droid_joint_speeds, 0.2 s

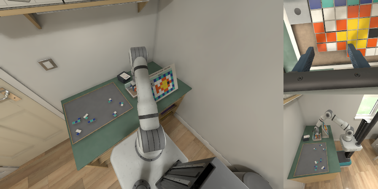R joints 26 57 88 0 35 -26, 598 -261 54, 0 0 -100, 1 -100 0, 69. Torso joints 561. Base. Head -36 51. Camera -13 105 827, 51 -37 -78, -58 -81 0

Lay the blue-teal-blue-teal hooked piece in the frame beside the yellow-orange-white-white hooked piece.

[-0.31, -0.26, 0.25, -0.05, 0.09, 0.41, 0.34, 0.000, 0.000, 0.000, 0.00, 0.00, 0.00]
